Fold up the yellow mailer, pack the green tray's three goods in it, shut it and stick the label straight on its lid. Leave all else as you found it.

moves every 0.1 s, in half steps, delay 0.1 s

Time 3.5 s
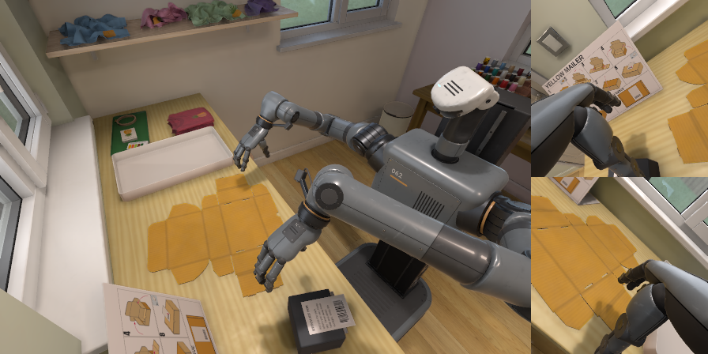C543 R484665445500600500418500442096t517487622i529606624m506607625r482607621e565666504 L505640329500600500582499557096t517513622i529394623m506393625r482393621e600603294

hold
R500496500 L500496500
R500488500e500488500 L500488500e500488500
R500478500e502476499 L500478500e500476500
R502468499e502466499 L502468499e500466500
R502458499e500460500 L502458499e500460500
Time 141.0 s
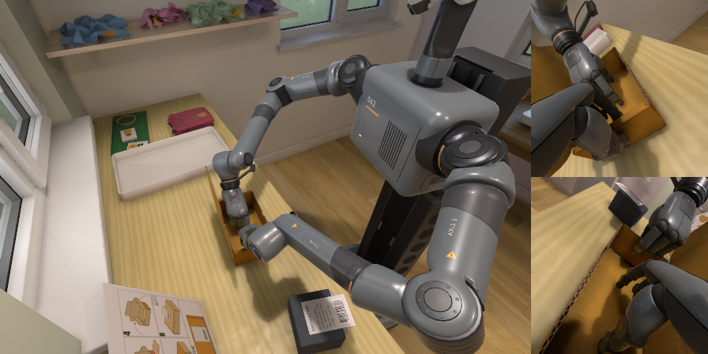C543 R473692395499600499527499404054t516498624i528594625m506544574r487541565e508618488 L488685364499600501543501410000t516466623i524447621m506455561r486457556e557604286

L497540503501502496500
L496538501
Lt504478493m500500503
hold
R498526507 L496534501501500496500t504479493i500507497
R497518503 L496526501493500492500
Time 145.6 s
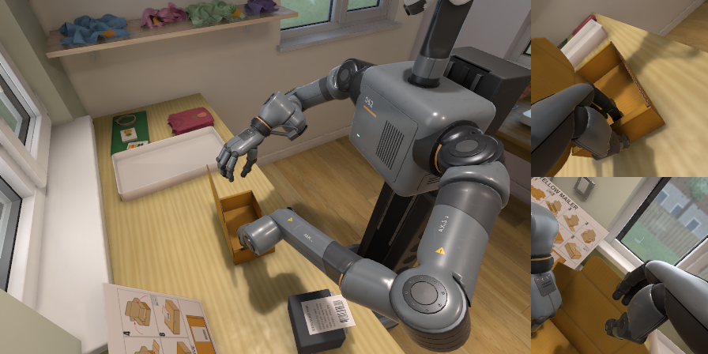C543 R474632392473594481423467446030t517524623i525568625m506571624r485569621e523632495 L487686364503600494543493410000t515466623i524446621m506455562r486457556e554603288

R469466473496528506500t500509498i500495498m500497499
R464478477498518505500t500499500i500502500m500500501
R459488481m500500501
R458496483
R456500484
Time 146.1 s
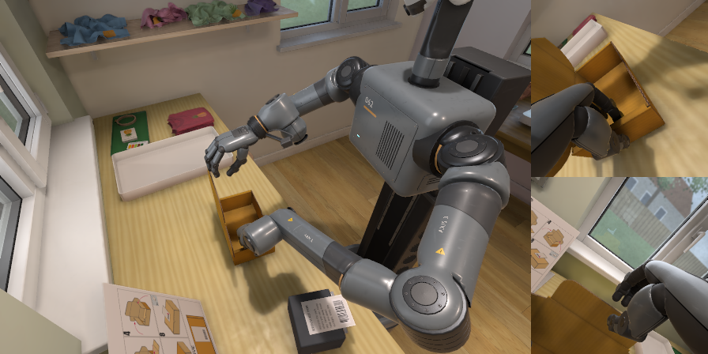C543 R466624385464592486414461466025t517527623i525568624m506569625r485569621e513633479 L487686364503600494543493410000t515466623i524446621m506455562r486457556e554603288

R461500486
R476500492
R490502497
hold
hold
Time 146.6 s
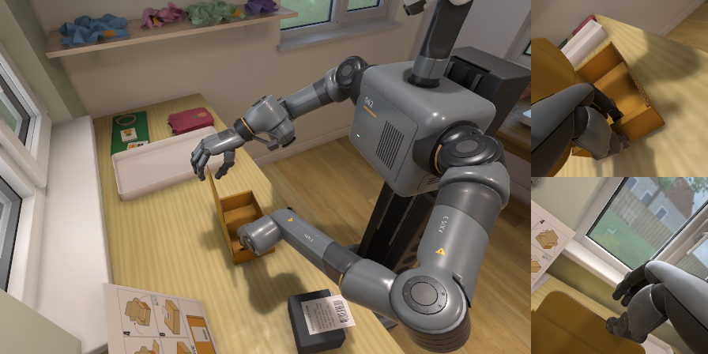C543 R459623382464592486414461466028t517525623i526569624m506569625r485569621e510632476 L487686364503600494543493410000t515466623i524446621m506455562r486457556e554603288

hold
R497506499
R501522504
R503540508
R500552506e521512522
R499554503
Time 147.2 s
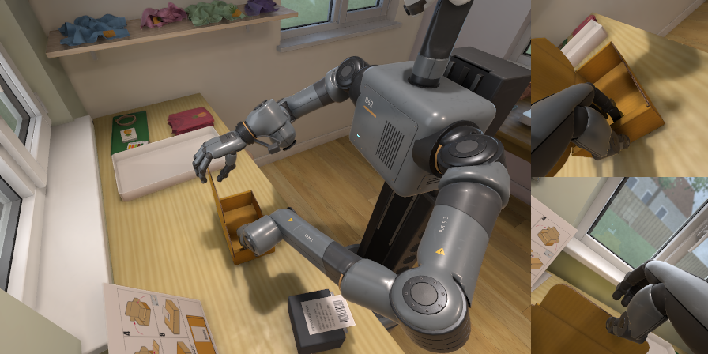C543 R459627383464592485415461466028t517525623i526569624m506569625r485569621e513633478 L487686364503600494543493410000t515466623i524446621m506455562r486457556e554603288

R498536501
hold
hold
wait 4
R498500501
hold
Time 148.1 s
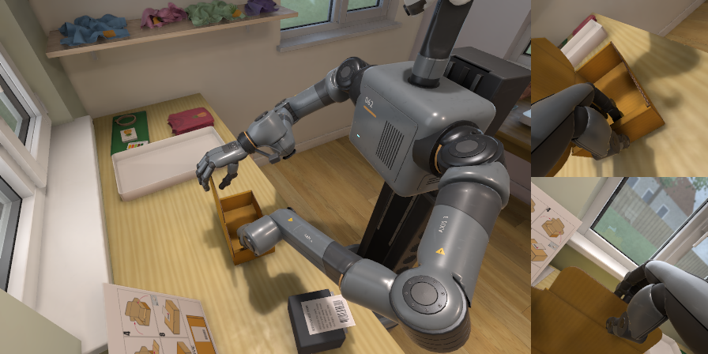C543 R460635384464592485415461466028t517525623i526569624m506569625r485569621e515635481 L487686364503600494543493410000t515466623i524446621m506455562r486457556e554603288

hold
hold
Rt500504500i500496500m500494499r501494500
Rm500494499
Ri500496500m500495500r501494500
Rt500503500i500496500m500496500r501494500
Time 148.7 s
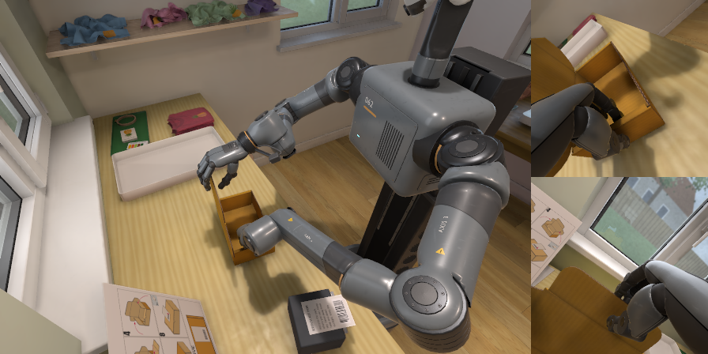C543 R460634384464592485415461466020t517528623i525566624m506564624r486564621e515635481 L487686364503600494543493410000t515466623i524446621m506455562r486457556e554603288

Ri500496500m500496500r501494500
Rt500503500i500496500m500495500r501494500
Rt500503500i500495500m500496500r501494500
Rt500503500i500495500m500496500r501494499
Rt500503500i500495500m500495500
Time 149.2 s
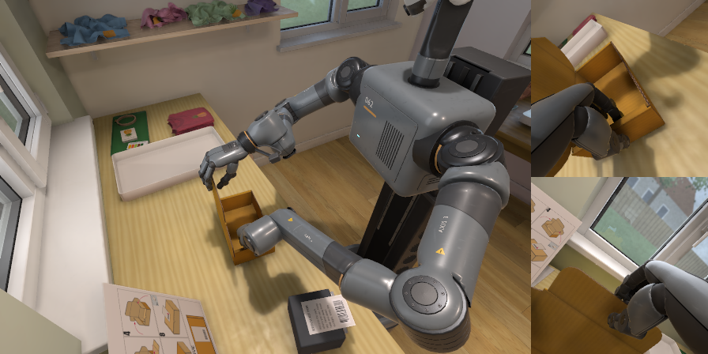C543 R460634384464592485415461466010t517532623i525559625m506558624r487555622e515635481 L487686364503600494543493410000t515466623i524446621m506455562r486457556e554603288

Rt500503500i500495500
Rt500504500i500495500m500495500
Rt499500500i500499500m500501500r500499500
Rt500505498i500498498m500500499
Rt501511496i500495497m500498498r500498499
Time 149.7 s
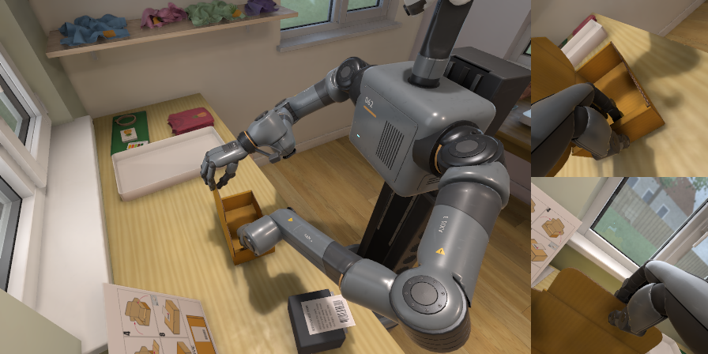C543 R460634384464592485415461466003t517534623i524554625m506553624r487553621e515635481 L487686364503600494543493410000t515466623i524446621m506455562r486457556e554603288

Rt502514495i500494497m500496498r500497499
hold
hold
Rt501512496
Ri500494498r500497498
hold
hold
Rr500498499
Rm500497499
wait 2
R490504497495502515500
R486506496490504527500
R490508497488504532500
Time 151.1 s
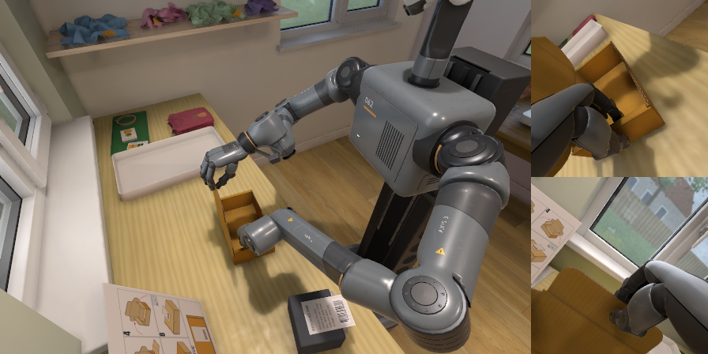C543 R459635383460590484416457467000t517536622i524552624m506552624r487553621e516636481 L487686364503600494543493410000t515466623i524446621m506455562r486457556e554603288

R493510498487502534500
R497514499487500534500
R501518502487500534500
R503526501487500534500e536518519
R500536500489500534500t502512497i499490497m500495498r500495498e534516513 Le497500503
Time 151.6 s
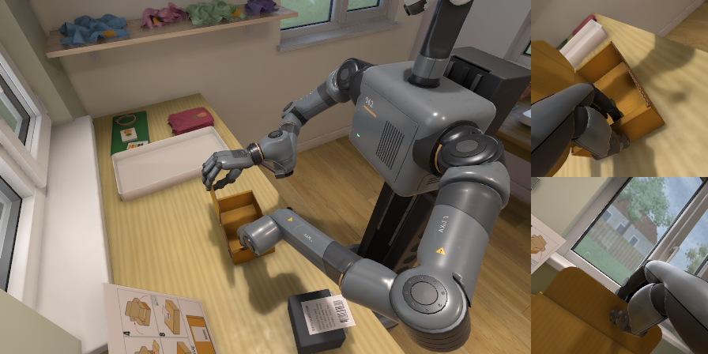C543 R458635383435572475433430475001t516537622i524555624m506553624r487555622e525641486 L487686364503600494543493410000t515466623i524446621m506455562r486457556e554603288

R490550497490500531500e529516504
R483562493490500525500
R473568490493500517500t502508498i499490496m500493497
R468566488497500510500
R466560487
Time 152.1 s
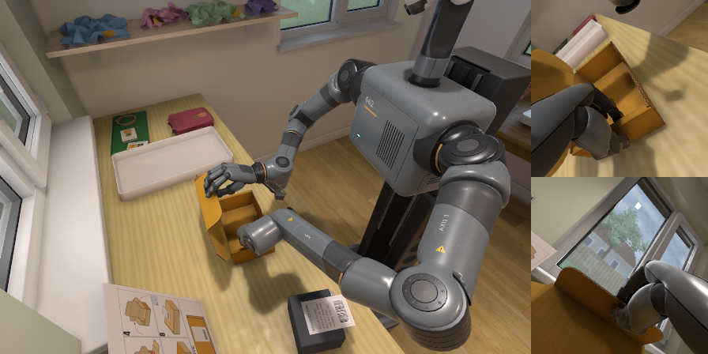C543 R456642383419551470453414482000t517539622i524554625m506554625r487554621e531645487 L487686364503600494543493410000t515466623i524446621m506455562r486457556e554602288

R466554489t502511496i499493497m500495497r500498499
R478538493
R490522497
R503504501
R510490503500500494500
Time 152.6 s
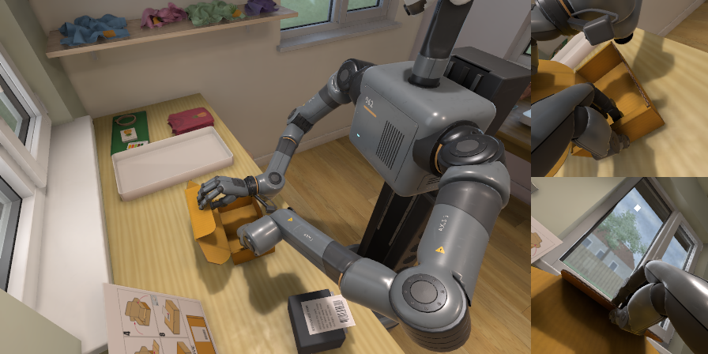C543 R450653380417547469456412483000t517537623i524553624m506554624r487552620e529646483 L487686364503600494543493410000t515466623i524446621m506455562r486457556e554602288

R519474506503500490500
R524464508505500485500e507494519
R527456510507500478500
R524458508508500476500r500499500
R515474505507500483500
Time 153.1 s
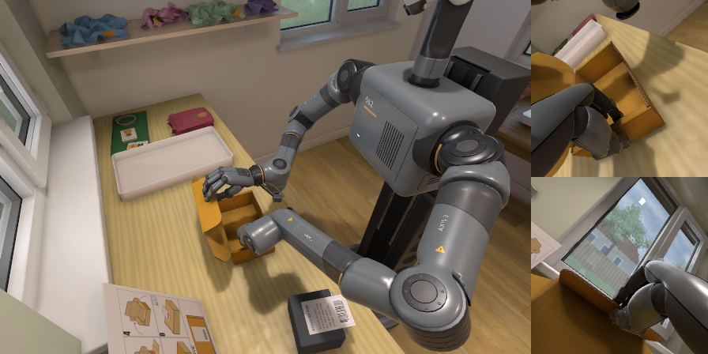C543 R455646382421554470450416480000t517537623i524552624m506553624r487552620e531645487 L487686364503600494543493410000t515466623i524446621m506455562r486457556e554602288

R504492501
hold
hold
L502510499
R496502499 L502504499
R489502498500494500500 L497504503501496497500t504481494i499510496
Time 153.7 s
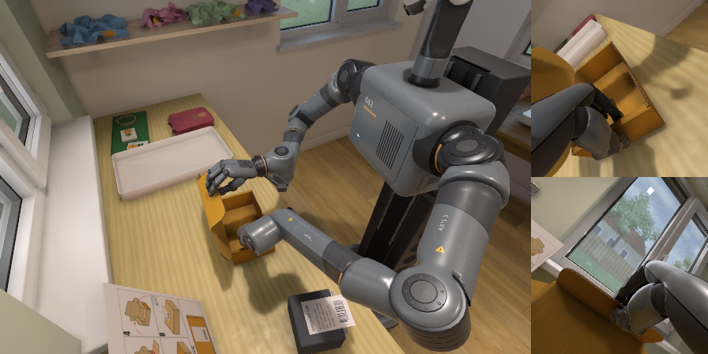C543 R458641383427562472442422477000t517538623i524552624m506553624r487553621e531644487 L487686364503600494543493410000t515466623i524446621m506455562r486457556e554602288

R482502496500488500500 L490504508502490499500
R471502497499484498500 L483504512500484500500
R464502496499478498500 L476506517500478500500
R458502496498474501500 L473506520500474500500
R456502496498474501500 L472506523500472500500
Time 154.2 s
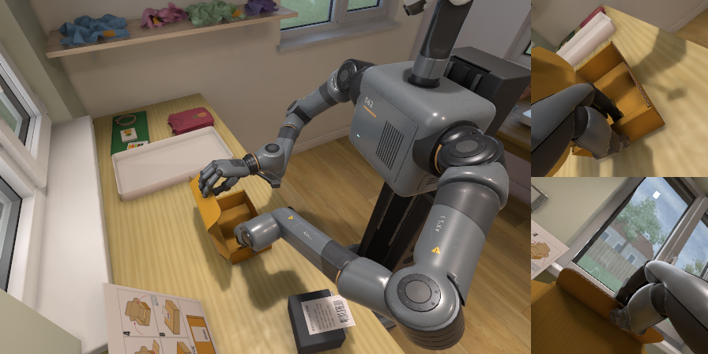C543 R453641382431563464445422471000t517538623i524552624m506553624r487553621e528640490 L484685366505600494553493416000t516466623i524446622m506455563r486457556e553604289

R458502496500474500500 L473506525500472500500
R462502494500474500500 L473506525500474500500
R467502497500476500500 L474506522502478499500
R473502497499482498500 L478506516500482500500
R485502499499490498500e494498496 L489506510500488500500
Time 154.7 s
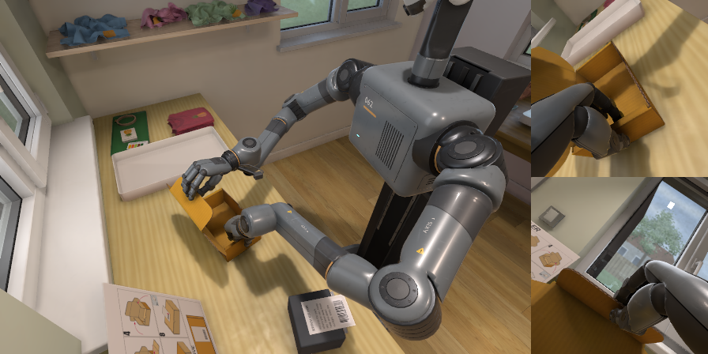C543 R443641380441562448453422459000t517538623i524552624m506553624r487553621e525636492 L477685372506600495571492430000t516466624i524446622m506455563r486457556e550611294

R494502500e497498499 L495506504
hold
hold
hold
R499502498500500500500
R500504500
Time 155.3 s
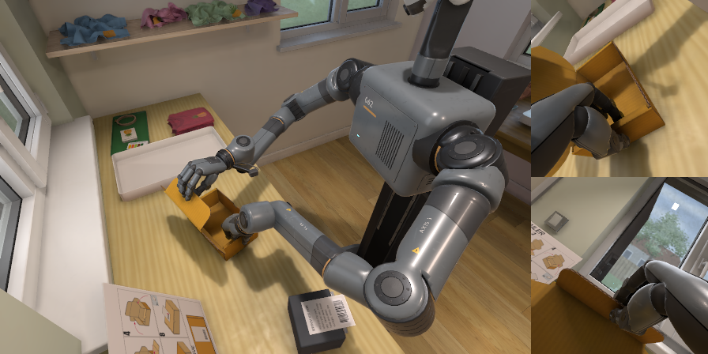C543 R441641380444562446455422457000t517538623i524552624m506553624r487553621e524636492 L476685374506600495575492434000t515466624i524446622m506455563r486457556e549612295

hold
hold
hold
Re506510494
Re518528485
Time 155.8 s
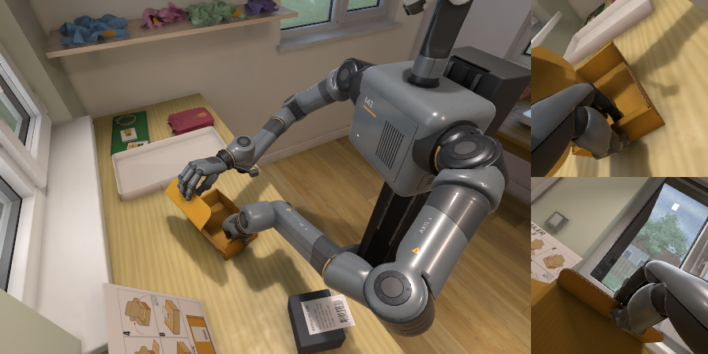C543 R441641380444562446455422457000t517538623i524552624m506553624r487553621e525636492 L476685374506600495575492434000t515466624i524446622m506455563r486457556e549612295

Re526538478
Re529538475
Re529536473
Re527534474
R498502501e525530474
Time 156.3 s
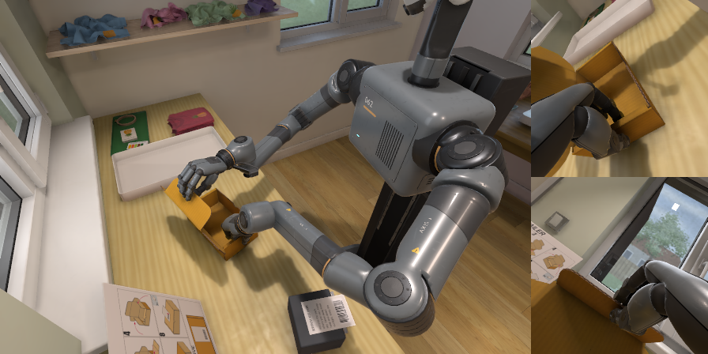C543 R442641380444562445455422457000t517538623i524552624m506553624r487553621e531644487 L476685374506600495575492434000t515466624i524446622m506455563r486457556e549612295

Re526528472
Re525528470
R498504501e525526468
R498504501502502499500e526526465
Re527526463
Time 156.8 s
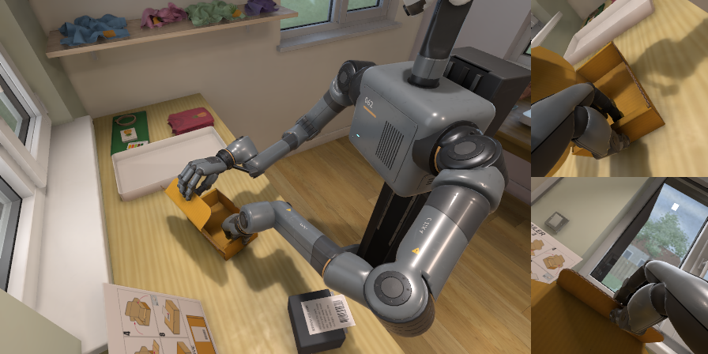C543 R442641380444562445455421457000t517538623i524552624m506553624r487553621e538652479 L476685374506600495575492434000t515466624i524446622m506455563r486457556e549612295

Re525522463
hold
hold
hold
L498500501
hold
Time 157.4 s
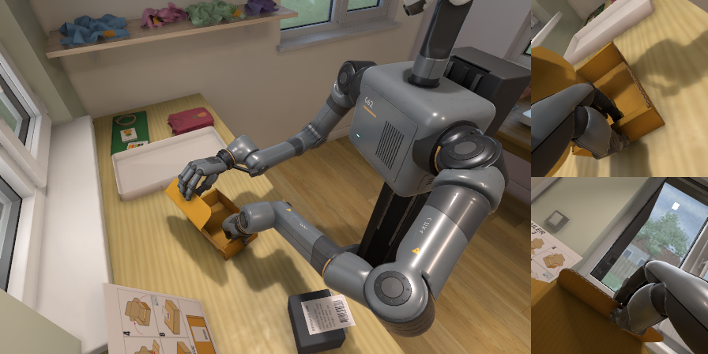C543 R442641380444562446455422457000t517538623i524552624m506553624r487553621e542656473 L476685374506600496575492434000t515466624i524446622m506455563r486457556e549612295

L498502501
hold
L500500500
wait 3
Rt501507498i500494498m500496499r500499500 Lt503487496i499508497
Rt500502499i500498499m500499499r500499500 Lt501496499i500502499
R498502501t500499500i500501500m500501500r500501500 Lt500501500i500499500
Rt500499500i500502500m500502500r500502500 Lt500501500i500499500
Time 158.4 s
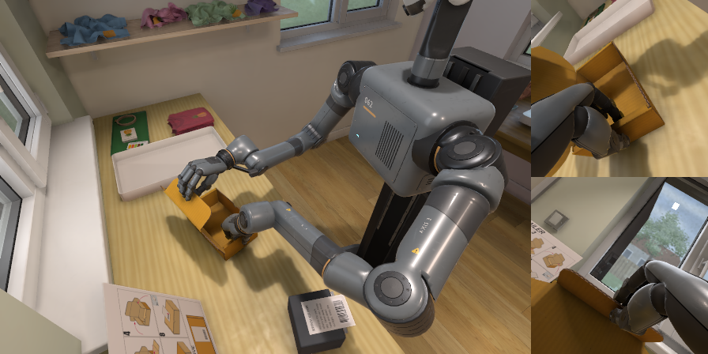C543 R441641380444562446455422457000t517537623i524553624m506553624r487553621e542656473 L476685374506600496575492434000t515466624i524445622m506455563r486457556e549612295

Rt500498500i500502500m500502500r500503500 Lt500502500i500498500
Rt500498500i500502500m500503500r500503500 Lt500502500i500498500
Rt500494500i501508500m500508500r499508500 Lt501508500i501492501m500500502r500501502
Rt500488500i501511500m500512500r499509500 Li501489502m500501506r500501505
Rt500486501i501516501m500515501r499514500 Lm500503508r500501505
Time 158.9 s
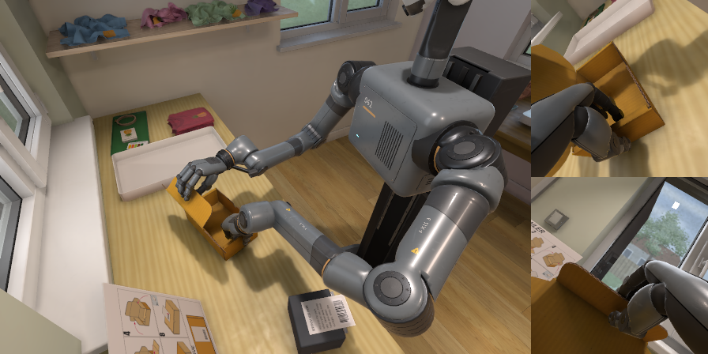C543 R441641380444562446455422457011t517532623i525559624m506560624r486559621e542656473 L476685374506600496575492434008t516472624i525439623m506455564r487458557e549612295

Rt500491501r499512500 Lt501502500i501496502m500501510r500501505
Li500499501m500500509r500501505
Rt500499500i500502500 Lm500499509r500501505
Rm500501500 Lm500498509
Lm500498509
